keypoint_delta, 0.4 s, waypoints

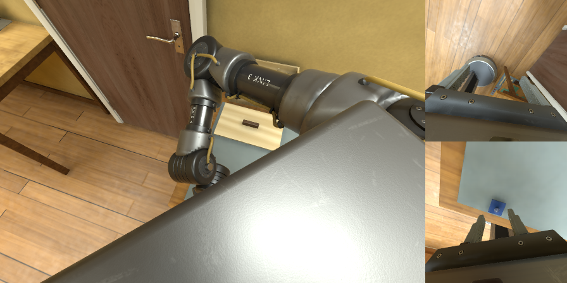R 0 672 138, 0 100 0, 96 0 28, 50. L -501 422 64, 0 100 0, 5 0 100, 110. Base. Head -30 62. Camera 740, 0 88 47, 100 0 0

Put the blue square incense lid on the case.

R500506500500501500500501500 L500500500 B500500500
